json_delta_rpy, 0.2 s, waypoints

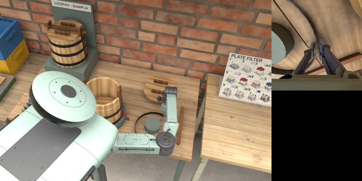R 740 -167 6, 0 0 -100, 99 -17 0, 13. Base. Camera -245 -530 1423, 56 35 -75, 55 -83 3

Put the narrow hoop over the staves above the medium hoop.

{"arm": {"position": {"x": 0.2, "y": -0.1, "z": 0.0}, "grip": 0.00}, "base": {"forward": 0.4, "left": -0.2, "turn_left": 0.0}}
